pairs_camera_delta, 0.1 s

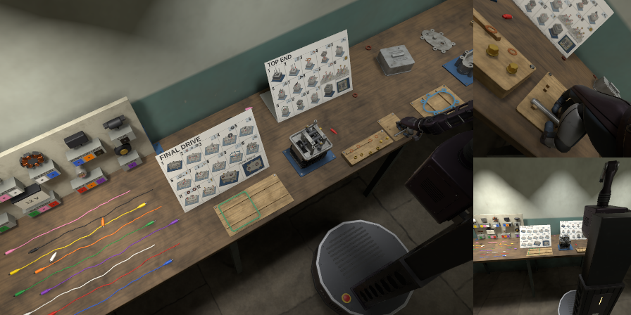R 758 -116 1616, 7 47 88, -49 -75 44, 9, tips 14 24 90, 15 55 91, 5 37 62, -9 34 55, -18 33 50. Base. Camera 1407, -5 -48 -88

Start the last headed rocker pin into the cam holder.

position x=+0 y=+0 z=+0 rotation rx=+0.0 ry=+0.1 rz=+0.0 grip=-1 thumb thumb_x=+0 thumb_y=+2 thumb_z=+0 index index_x=+0 index_y=-2 index_z=+1 middle middle_x=+0 middle_y=+0 middle_z=+0 ring ring_x=+0 ring_y=+0 ring_z=-1 little little_x=+1 little_y=+0 little_z=-1 | base forward=+0 left=+0 turn_left=+0.0
